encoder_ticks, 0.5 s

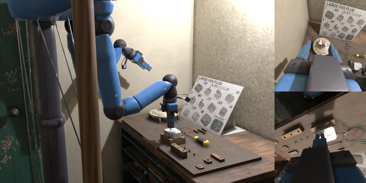R joints -8 2 110 0 -111 -160, 439 -167 117, 3 0 -100, 22 98 0, 6. L joints 7 2 142 5 -95 -4, 512 251 348, 77 0 -64, 0 -100 0, 62. Torso joints 832. Base. Camera -318 -1448 638, 40 89 -23, 91 -41 -2
1958,2070,3301,2043,790,232,6,2132,2070,3668,2110,972,1997,62,832,0,0,2048

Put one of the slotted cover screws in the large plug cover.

1950,2072,3283,2047,791,235,0,2133,2070,3668,2111,972,1997,62,832,0,0,2048
